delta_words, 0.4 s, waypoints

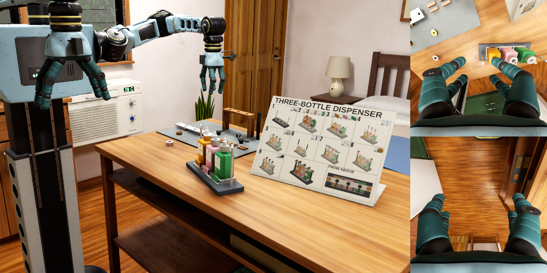R -275 165 777, 0 100 0, 74 0 67, 112, tips 19 -66 131, 19 66 131, -19 66 131, -19 -66 131. L 28 256 1368, 0 100 0, 38 0 -93, 43, tips 18 29 131, 19 -30 131, -19 -29 131, -19 29 131. Base. Camera 548, 0 31 95, 100 -1 0

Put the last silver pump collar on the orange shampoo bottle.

R right 0 tipaway 0 L left 28 down 39 away 33 ccw 26 close 1t500500500i500499500m500500500r500500500 B500500500
